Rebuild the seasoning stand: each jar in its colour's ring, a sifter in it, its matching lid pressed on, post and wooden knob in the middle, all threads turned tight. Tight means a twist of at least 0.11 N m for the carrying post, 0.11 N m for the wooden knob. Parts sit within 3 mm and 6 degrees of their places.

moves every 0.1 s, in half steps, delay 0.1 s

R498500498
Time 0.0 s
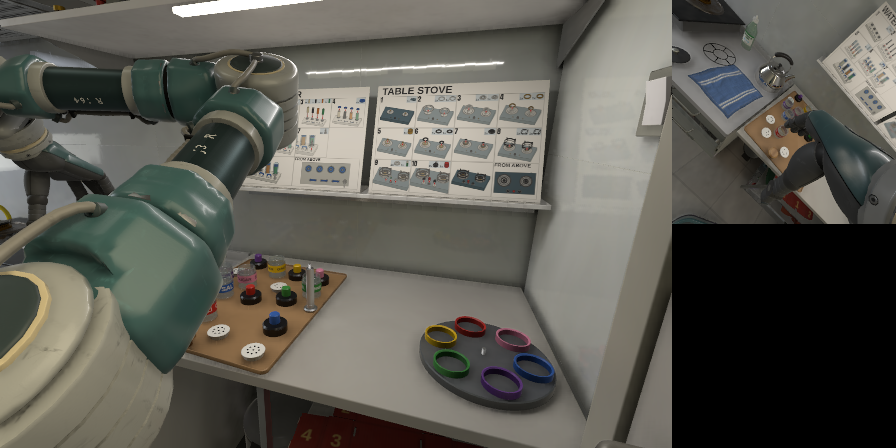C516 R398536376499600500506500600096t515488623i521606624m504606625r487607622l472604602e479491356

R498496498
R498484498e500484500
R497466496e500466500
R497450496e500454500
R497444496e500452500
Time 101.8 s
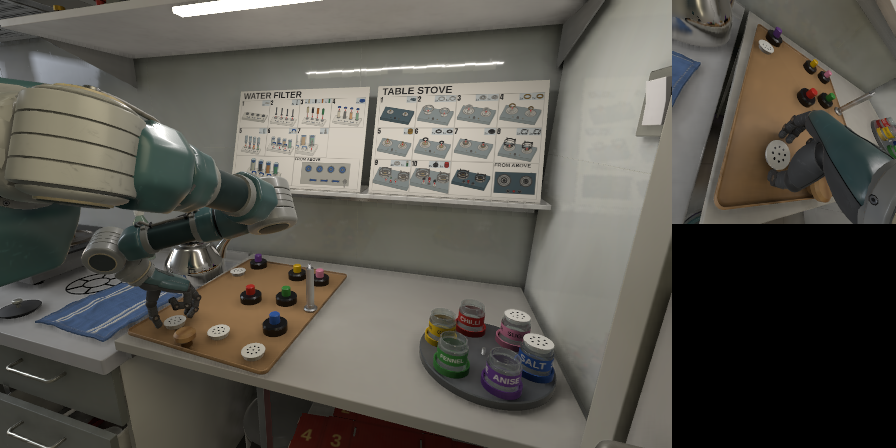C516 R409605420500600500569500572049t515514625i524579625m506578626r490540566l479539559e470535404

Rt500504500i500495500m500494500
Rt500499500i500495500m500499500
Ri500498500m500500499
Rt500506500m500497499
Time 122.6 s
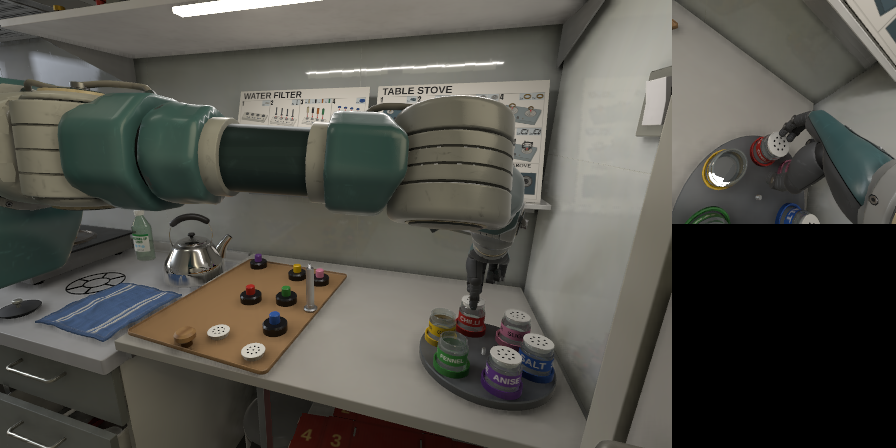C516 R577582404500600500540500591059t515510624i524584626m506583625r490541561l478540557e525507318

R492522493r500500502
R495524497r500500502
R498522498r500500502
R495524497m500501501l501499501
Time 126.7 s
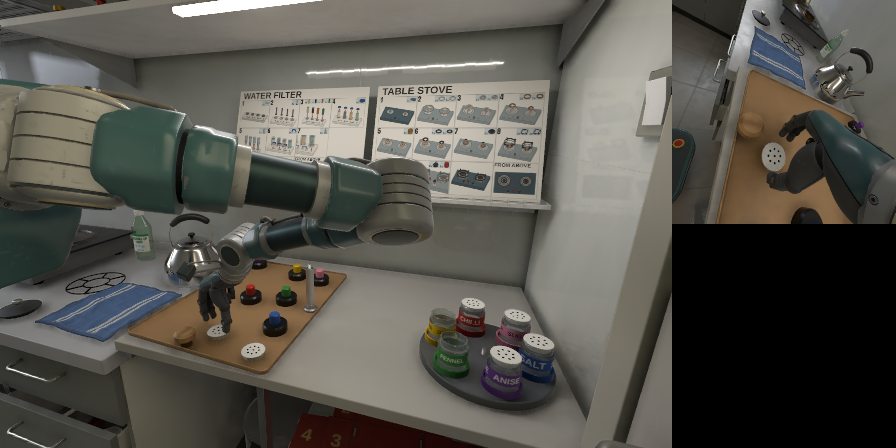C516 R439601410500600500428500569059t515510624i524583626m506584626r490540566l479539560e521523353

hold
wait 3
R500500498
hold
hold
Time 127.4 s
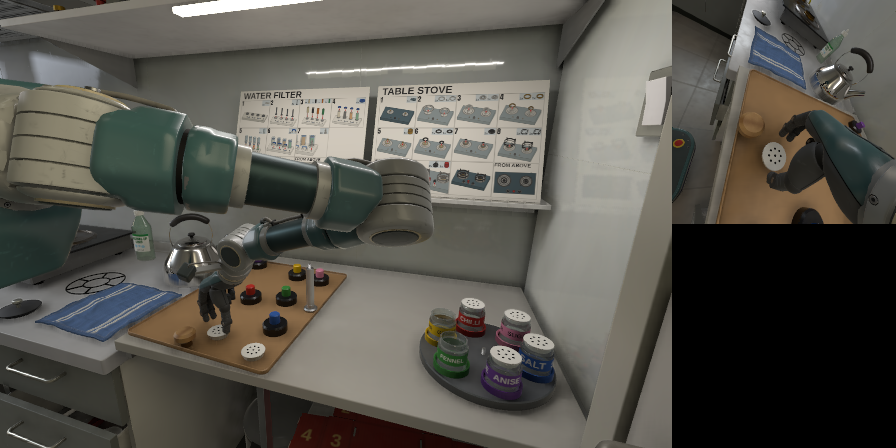C516 R439601410500600500428500569059t515510624i524583626m506584626r490540566l479539560e521523353

hold
R496514501t500503500i500498499m500497499
R496526501t500505500i500496499m500495499
R496528499t500505500i500495500m500495500e495508507
R498518498t500505500i500495500m500495500
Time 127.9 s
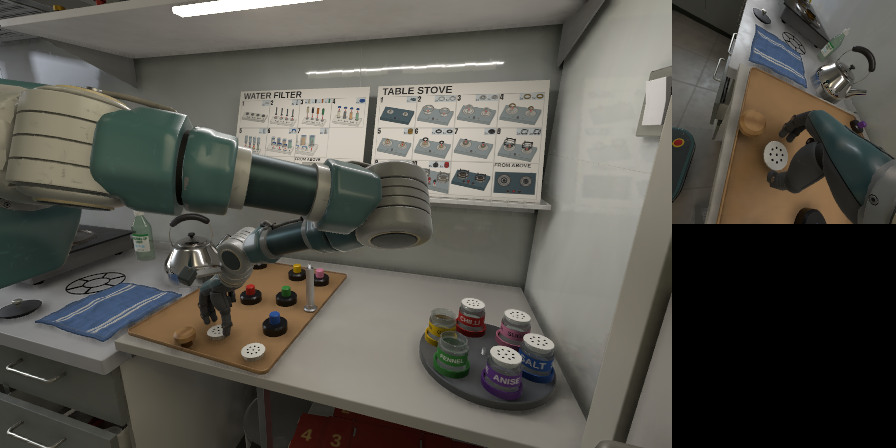C516 R439603411500600500428500569054t515512624i524581625m506581625r490540566l479539560e521524354

Rt500504500i500495500m500495500
Rt500504500i500495500m500495500
Rt500499500i500496500m500499500
Rt500502500i499500500
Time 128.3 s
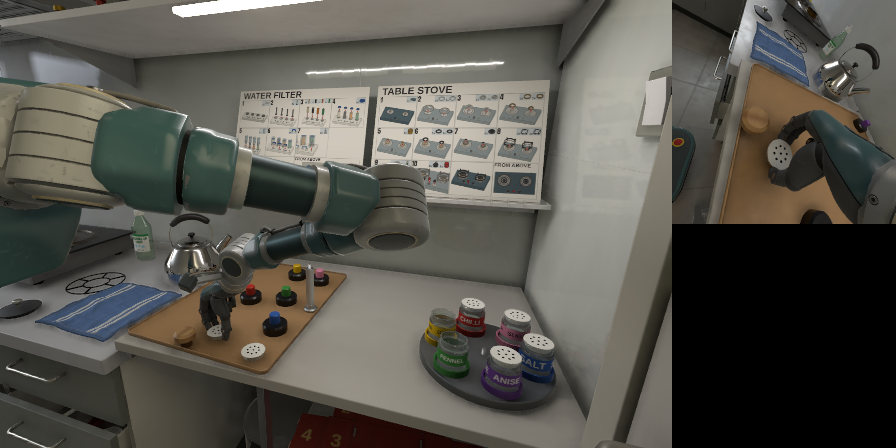C516 R439606411500600500428500569044t515516624i524575625m506575625r490540566l479539560e520524354

Rt500507499i499499500m500498499r500500498l500500498
Rt500509499m500497499r500500497l501500497
R500492498i500497499m500496499r500500497
R504480497i500496499r500500497l501500497
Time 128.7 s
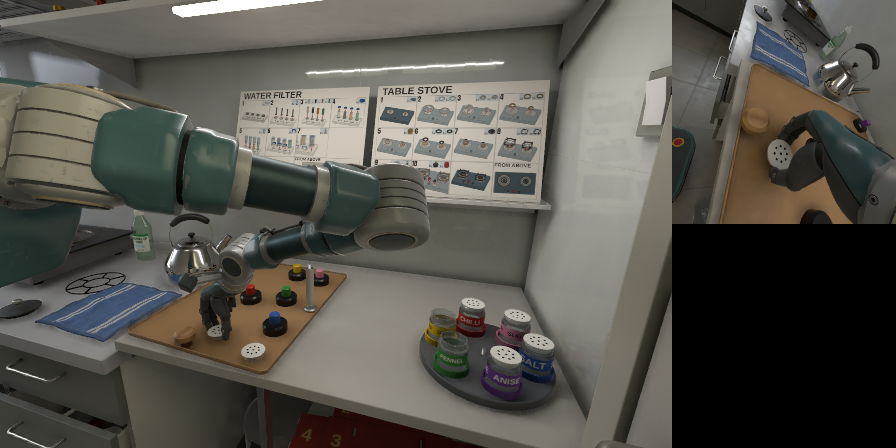C516 R439606411500600500428500569043t515517624i523575625m506575625r490540563l479539557e520524354

R518462496500508500500r500500497
R534448495500518500500r500500497l500500498
R545452492500528500500r500501497l500501498
R547464492500536500500
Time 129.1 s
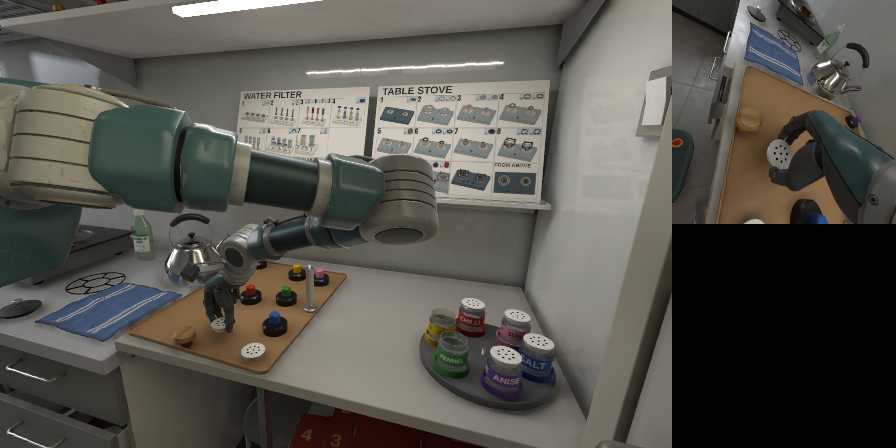C516 R444598410500600500433500575043t515517624i524575625m506575625r490540560l479539555e523519346

R547478492500538500500
R548482494500540500500i500497500r500501499l500501499
R548486496500540498500
R550488494500540498500
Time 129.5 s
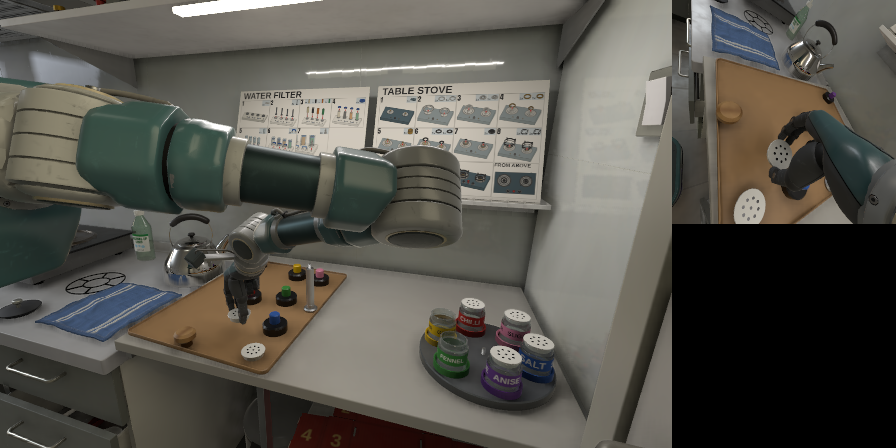C516 R454593408499600500456500590043t515517624i524575625m506575625r490541558l479541553e525518335

R550490494500538500500
R551492491500538500500
R550492494500540500500
R552492493500540498500
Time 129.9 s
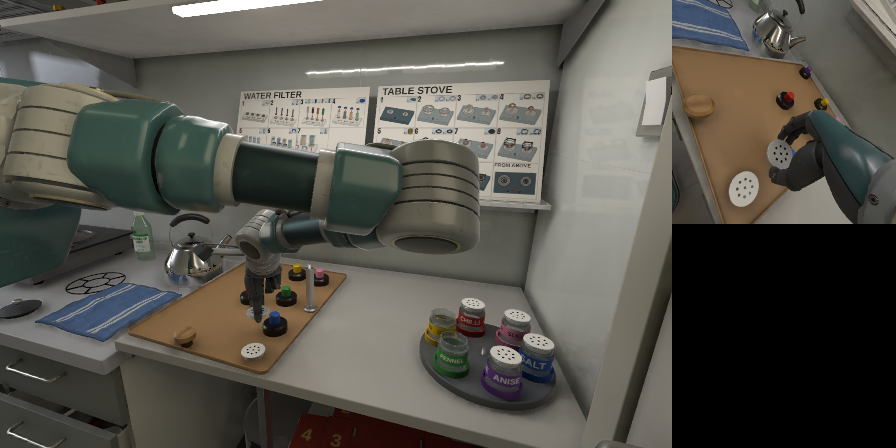C516 R464591407499600500478500598043t515517624i524575625m506575625r490541558l478541553e525516329

R550492494500540498500
R550492494500538498500
R550492494500538500500
R552492493500538500500
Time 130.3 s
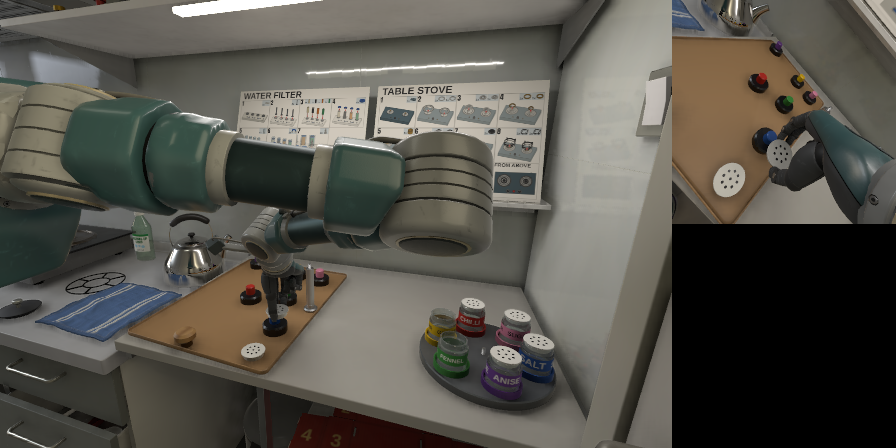C516 R476590406500600500509500600043t515517624i524575625m506575625r490541558l478541553e525514321

R551492491500540498500
R549492492500540498500
R549492492500540500500
R551492491500540500500
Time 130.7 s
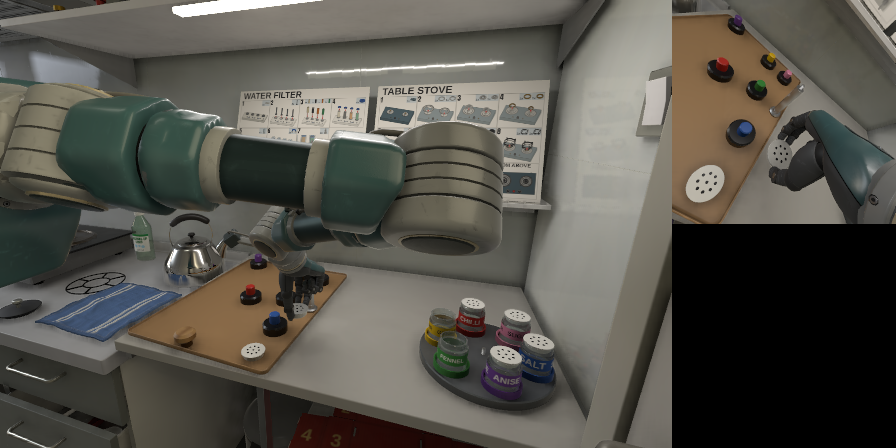C516 R485588405500600500533500594043t515517624i524575625m506575625r490541558l478541553e525513319

R551492489500538498500
R550492487500538498500
R550492487500540498500
R550492487500540500500
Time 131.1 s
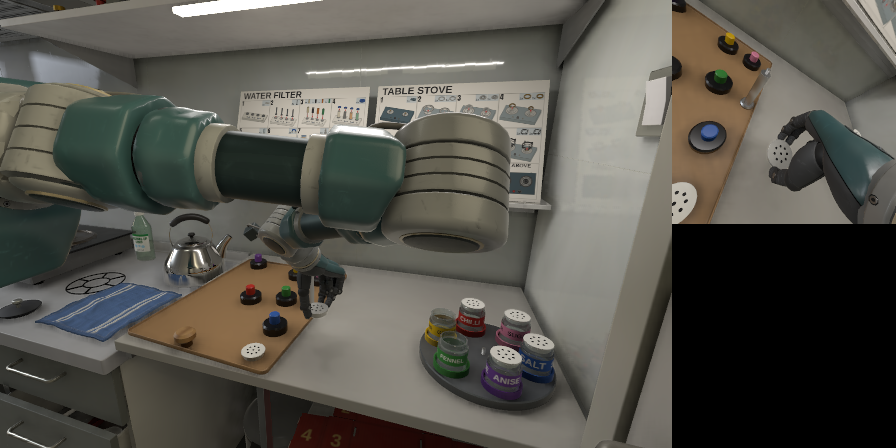C516 R497587402500600501560500580043t515517624i524575625m506575625r490541558l478541553e525511315

R548492486498540500500
R550492485500540498500
R548492486500538498500
R550492483500538498500t501507499r499501499
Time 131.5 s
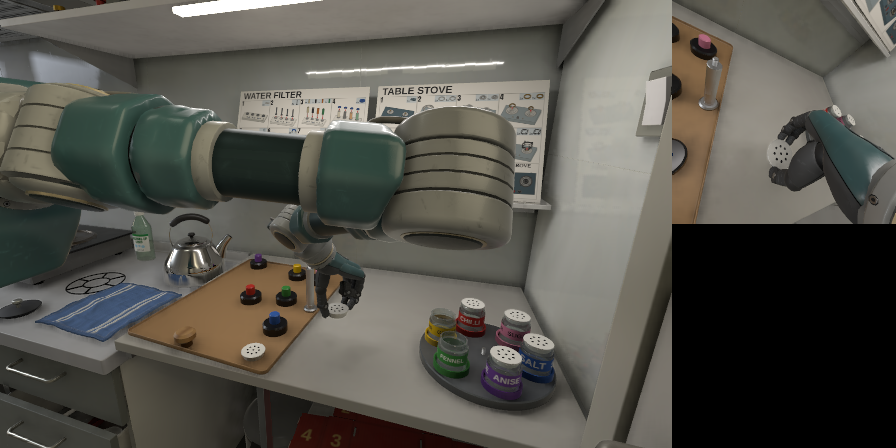C516 R508585400500600500580500560043t515517624i524575625m506575625r490541558l478541553e524510314

R550490483500540500500
R548490484500540500500
R547492482500540500500
R547492482498538498500
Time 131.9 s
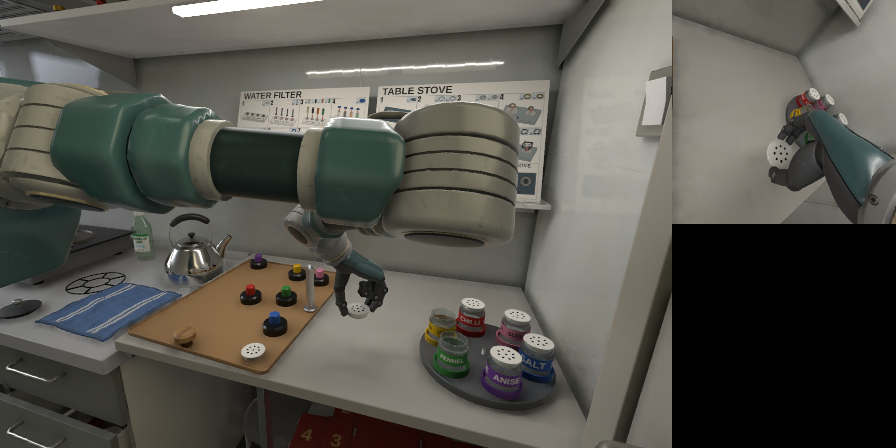C516 R517584397500600501592500540043t516518624i524575625m506575625r490542557l478541553e524509313

R549490481500538498500
R547490482500538498500
R547492480500540500500
R547492480500540500500
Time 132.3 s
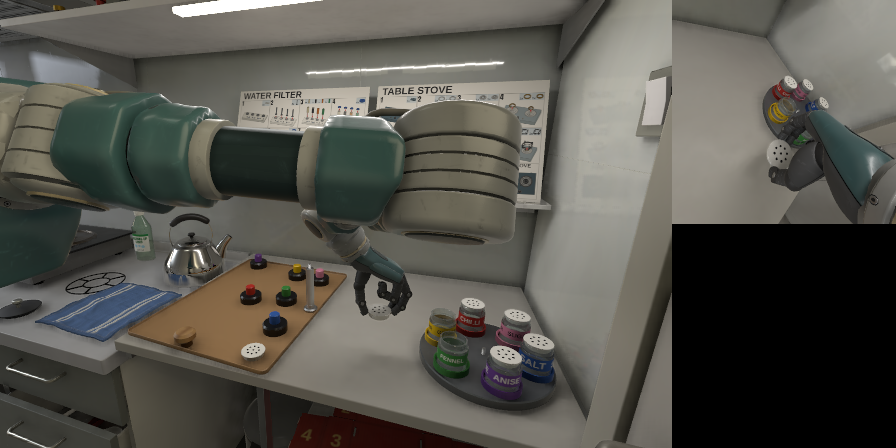C516 R527582393500600500599500514043t516518624i524575625m506575625r490542557l478541553e524509313

R549490481500540500500
R549490479500540498500
R549492479500540498500
R547494480500538498500
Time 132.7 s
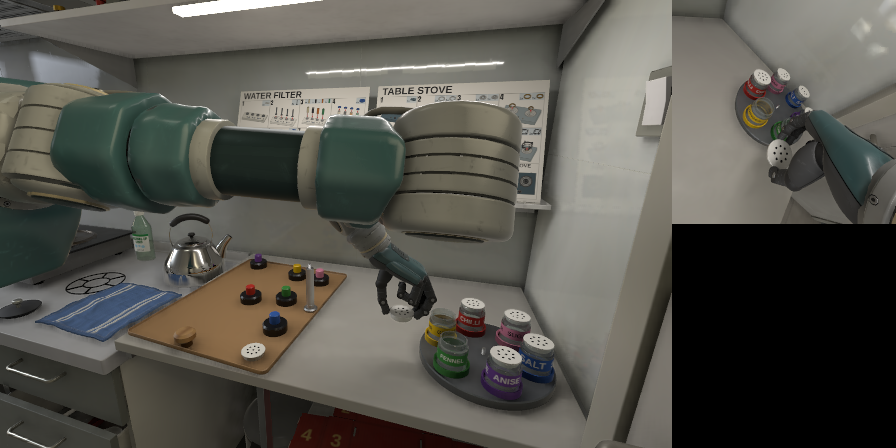C516 R537581389500600500599500486043t516518624i524575625m506575625r490542557l478541553e524509314

R547494482500538500500
R549496481500538500500
R559500477500538500500
R564506474498534498500
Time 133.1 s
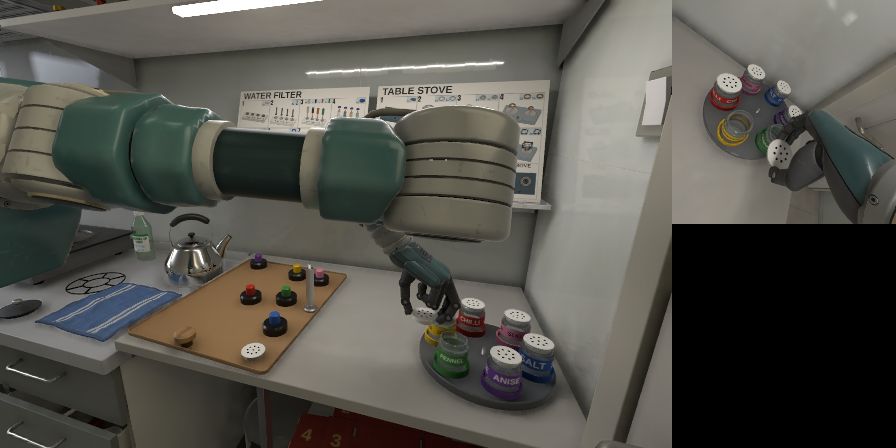C516 R549580385500600500590501457043t516518624i524575625m506575625r490542557l478541553e525509315

R552516477498522498500
R534522485500510498500
R514518491e502496502
Re502492502
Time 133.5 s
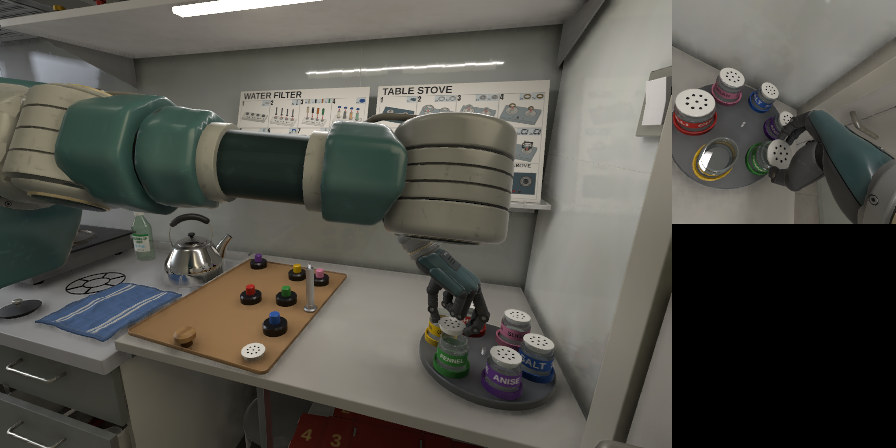C516 R558583381500600500583500445043t516518624i524575625m506575625r490542557l478541553e525510316

hold
hold
hold
R498502498506500511500
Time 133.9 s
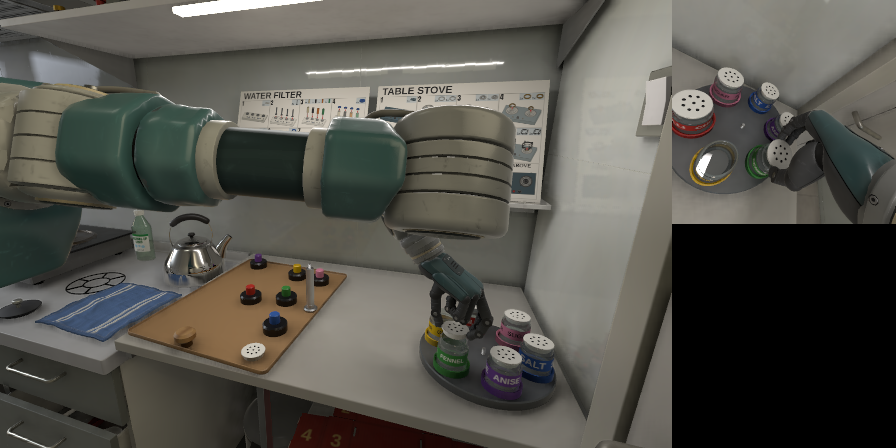C516 R559584380500600500583500445043t516518624i524575625m506575625r490542557l478541553e525509317

R497506496514500518500
R499510496511500514500
R499510496
R500508498498500498500
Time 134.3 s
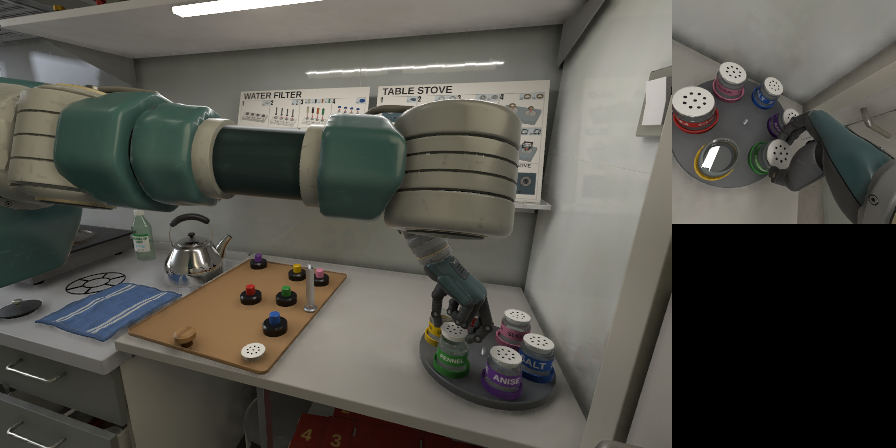C516 R559586380492599506583510445043t516518624i524575625m506575625r490542557l478541553e524508314

R500504498497500495500
R496502499493500487500
R492502500490500484500
R494502501491500488500
